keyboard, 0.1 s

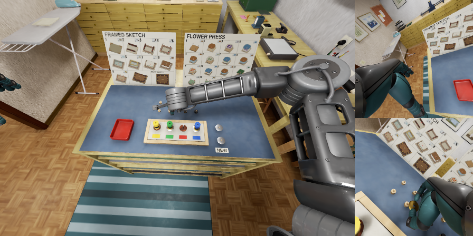R -33 513 378, 0 100 -1, -16 1 99, 13, tips 17 27 107, 18 65 108, 6 45 65, -11 42 58. L -412 218 185, 0 100 0, 41 0 -91, 96, tips 15 12 123, 21 -106 124, 4 -106 125, -13 -107 122. Base. Head -24 58. Camera 1430, 0 85 53, 100 0 0

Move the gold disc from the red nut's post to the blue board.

R> a2 f10 w3 x13
